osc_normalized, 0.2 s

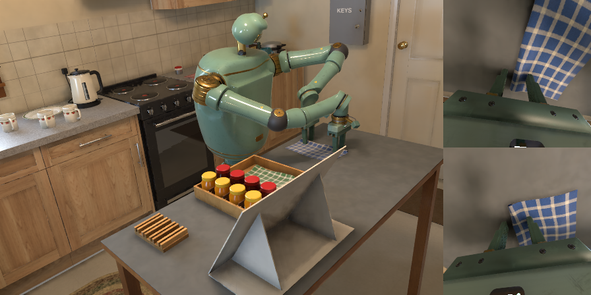R 499 98 15, -1 1 -100, -12 -99 0, 40. L 343 118 15, 1 1 -100, -10 -99 -1, 40. Base. Camera 1123 -1318 716, -62 67 -40, 76 65 -9

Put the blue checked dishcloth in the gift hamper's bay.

[-0.002, -0.004, -0.014, 0.000, 0.000, 0.000, 0.27, -0.002, -0.003, -0.014, 0.000, 0.000, 0.000, 0.28, 0.000, 0.000, 0.000]
